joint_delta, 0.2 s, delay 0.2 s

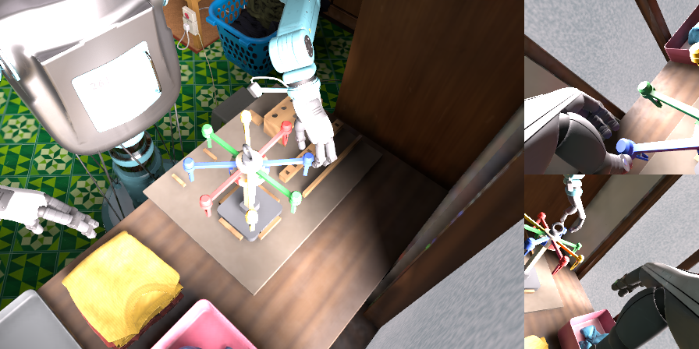R joints 59 86 -33 124 101 -50 -3, 447 -282 353, 26 22 -94, 72 61 34, 96, tips 15 -12 123, 21 106 124, 4 106 125. L joints 101 41 -87 95 66 -71 50, 594 184 279, 0 0 -100, -99 12 0, 36, tips 15 -21 124, 21 -73 125, 4 -73 125. Torso joints 321. Base. Camera 879 -238 991, -37 37 -85, 68 73 2

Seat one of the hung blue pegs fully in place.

Rm500500500 L487502496504487509507489t501495500i500505500m500506500 B500500500
